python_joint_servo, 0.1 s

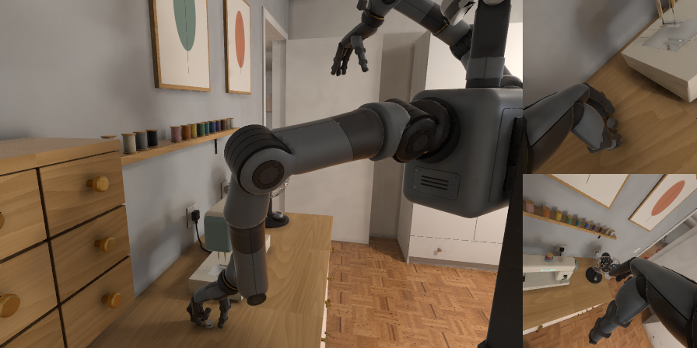R joints 128 60 -71 92 -80 98 -118, 438 -6 681, 0 0 -100, 100 0 0, 96, tips 17 -13 122, 29 106 124, 6 107 125, -18 107 121. L joints 23 87 -89 100 -7 -41 139, 402 496 17, 2 4 -100, -75 -66 -4, 41, tips 17 -18 123, 26 -75 125, 6 -76 125, -13 -40 67. Torso joints 847. Camera -319 765 585, 84 -50 -22, -51 -86 -1
right.servo_j([2.238, 1.043, -1.248, 1.611, -1.404, 1.707, -2.051])
right.gripper.move(0.096)
right.move_thumb(0.017, -0.013, 0.122)
right.move_index(0.029, 0.106, 0.124)
right.move_middle(0.006, 0.107, 0.125)
right.move_ring(-0.018, 0.107, 0.121)
left.servo_j([0.393, 1.513, -1.547, 1.749, -0.129, -0.718, 2.423])
left.gripper.move(0.041)
left.move_thumb(0.017, -0.018, 0.123)
left.move_index(0.026, -0.075, 0.125)
left.move_middle(0.006, -0.076, 0.125)
left.move_ring(-0.013, -0.040, 0.067)
torso.move(0.847)

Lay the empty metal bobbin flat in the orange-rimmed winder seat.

right.servo_j([2.238, 1.041, -1.248, 1.608, -1.404, 1.707, -2.052])
left.servo_j([0.391, 1.513, -1.547, 1.748, -0.132, -0.719, 2.424])
left.gripper.move(0.028)
left.move_thumb(0.017, -0.026, 0.123)
left.move_index(0.025, -0.066, 0.125)
left.move_middle(0.006, -0.067, 0.125)
